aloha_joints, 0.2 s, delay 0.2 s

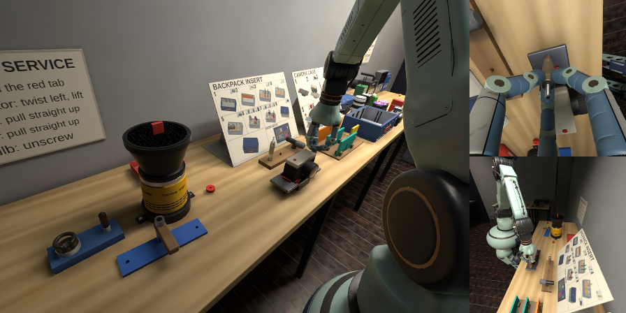R joints 49 27 105 9 43 170, 304 -372 934, 1 -1 -100, -70 71 -1, 10, tips 0 -12 146, 11 6 146, -12 7 146. Torso joints 270. Base. Camera 35 284 1278, 59 -60 -53, -68 -73 7
[0.864, 0.467, 1.828, 0.157, 0.750, 2.962, 0.07, 0.000, -0.012, 0.146, 0.011, 0.006, 0.146, -0.012, 0.007, 0.146, 0.270, 0.000, 0.000, 0.000]

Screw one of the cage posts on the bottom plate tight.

[0.863, 0.462, 1.829, 0.157, 0.753, 2.960, 0.05, 0.000, -0.014, 0.146, 0.012, 0.007, 0.147, -0.012, 0.007, 0.146, 0.270, 0.000, 0.000, 0.000]
